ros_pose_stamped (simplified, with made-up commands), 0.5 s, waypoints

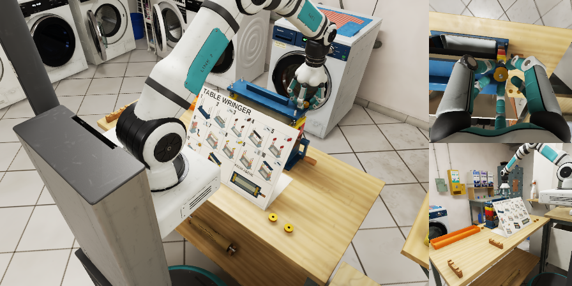R 671 -69 262, 0 0 -100, -74 -67 0, 44, tips 0 -30 146, 28 -9 146, 18 24 146, -17 25 146, -29 -10 147. Base. Camera -221 -429 879, 56 50 -67, 66 -75 -1
pose: {position: {x: 0.6714, y: -0.0690, z: 0.2617}, orientation: {x: -0.914, y: 0.406, z: 0.002, w: 0.001}}
gripper: {position: 0.0440}
thumb: {thumb_x: 0.0000, thumb_y: -0.0298, thumb_z: 0.1462}
index: {index_x: 0.0279, index_y: -0.0095, index_z: 0.1464}
middle: {middle_x: 0.0177, middle_y: 0.0244, middle_z: 0.1462}
ring: {ring_x: -0.0172, ring_y: 0.0248, ring_z: 0.1462}
little: {little_x: -0.0289, little_y: -0.0095, little_z: 0.1467}
base: {forward: 0.0000, left: 0.0000, turn_left: 0.000}

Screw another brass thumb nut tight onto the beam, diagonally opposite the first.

pose: {position: {x: 0.6464, y: -0.1081, z: 0.3072}, orientation: {x: -0.951, y: 0.311, z: 0.002, w: 0.000}}
gripper: {position: 0.0445}
thumb: {thumb_x: 0.0000, thumb_y: -0.0302, thumb_z: 0.1463}
index: {index_x: 0.0278, index_y: -0.0099, index_z: 0.1465}
middle: {middle_x: 0.0176, middle_y: 0.0244, middle_z: 0.1461}
ring: {ring_x: -0.0173, ring_y: 0.0248, ring_z: 0.1462}
little: {little_x: -0.0286, little_y: -0.0095, little_z: 0.1468}
base: {forward: -0.0001, left: 0.0000, turn_left: 0.000}
